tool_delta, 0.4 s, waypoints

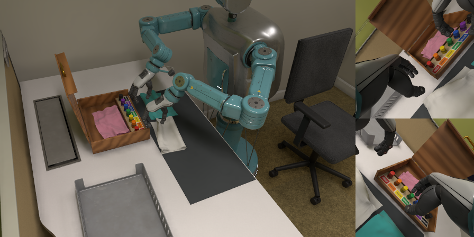R -117 829 1101, -1 100 1, -85 0 -53, 39, tips 15 20 125, 21 74 125, 4 74 125. L -48 830 942, 0 100 -2, 97 1 24, 40, tips 15 -19 125, 21 -74 125, 4 -74 126. Base. Camera 955, 3 65 76, 100 -5 0

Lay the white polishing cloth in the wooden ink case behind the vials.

R585398553499500507499t500500500i500500500m500500500 L465607555501500510501t500500500i500500500m500500500 B500500500
